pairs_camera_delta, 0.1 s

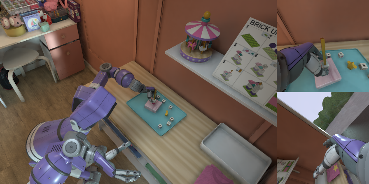R -21 244 716, 94 -18 30, 32 77 -55, 96, tips 15 -12 123, 21 106 124, 4 106 125, -13 107 122. L 113 53 1435, 34 81 48, -55 59 -60, 24, tips 15 -20 124, 15 -74 126, 7 -43 74, -10 -40 66. Base. Camera 1922, 5 -67 -74

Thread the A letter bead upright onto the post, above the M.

R: position x=+0 y=+0 z=+0 | L: position x=-16 y=-19 z=+9 rotation rx=+0.2 ry=-2.2 rz=-2.5 thumb thumb_x=+0 thumb_y=+0 thumb_z=+0 middle middle_x=+0 middle_y=+0 middle_z=+0 ring ring_x=+0 ring_y=+0 ring_z=-1 | base forward=+0 left=+0 turn_left=+0.0
